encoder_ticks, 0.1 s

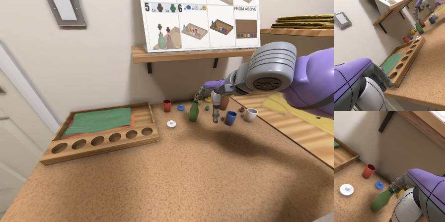R joints 129 78 -79 132 -118 73 -123, 510 -267 127, 16 0 -99, 99 0 16, 96, tips 15 -13 123, 24 105 125, 6 106 126, -10 40 68. L joints 125 110 -88 111 137 -52 -60, 414 389 98, 24 -24 -94, -66 67 -34, 51, tips 15 -14 124, 21 -80 125, 4 -80 125, -13 -81 122. Torso joints 253. Base. Head -17 36. Camera 214 -26 370, 77 -24 -59, -29 -96 0
3516,2941,1154,3544,702,2876,645,96,15,-13,123,24,105,125,6,106,126,-10,40,68,3469,3295,1049,3314,3612,1452,1362,51,15,-14,124,21,-80,125,4,-80,125,-13,-81,122,253,0,0,2048,1854,2458

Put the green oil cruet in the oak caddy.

3515,2938,1153,3540,697,2873,644,96,15,-13,123,23,105,125,6,107,126,-10,40,67,3469,3294,1049,3314,3612,1452,1362,51,15,-14,124,21,-79,125,4,-80,125,-13,-80,122,253,0,0,2048,1854,2458
